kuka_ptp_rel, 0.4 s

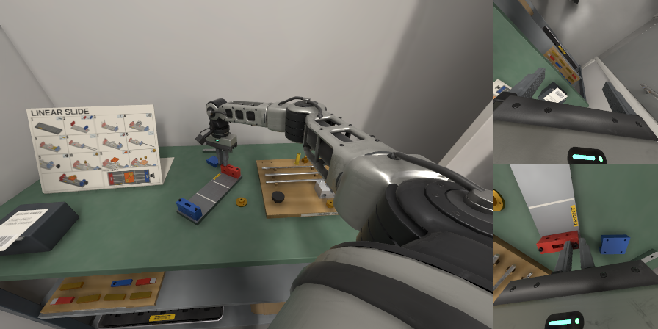R joints 88 43 -94 56 -88 85 -96, 566 -360 64, 0 0 -100, 94 34 0, 15. L joints -35 134 52 96 125 -94 38, 420 262 301, 0 0 -100, 0 100 0, 110. Torso joints 434. Base. Head -43 36. Camera 104 -60 443, 59 -55 -59, -68 -73 0

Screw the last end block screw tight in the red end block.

R: PTP_REL {A1 -0.04, A2 0.04, A3 0.11, A4 0.11, A5 -0.12, A6 0.00, A7 -0.51}
R: GRIP(0.0)
